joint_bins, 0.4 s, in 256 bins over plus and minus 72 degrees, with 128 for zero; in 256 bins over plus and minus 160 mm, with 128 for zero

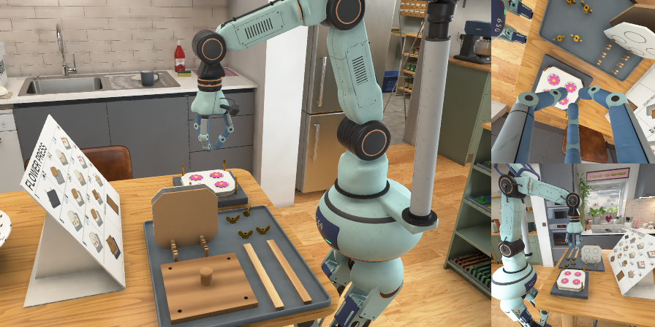R joints 0 7 98 0 69 2, 437 -1 1148, -1 0 -100, 100 -3 -1, 21, tips 0 -19 145, 16 9 145, -16 9 145. Torso joints 287. Base. Camera 654 996 1545, -28 -87 -40, -96 29 2

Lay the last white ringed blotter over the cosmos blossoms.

113 144 105 126 136 60 32 128 129 128 127 127 128 129 128 128 128 128 128 128
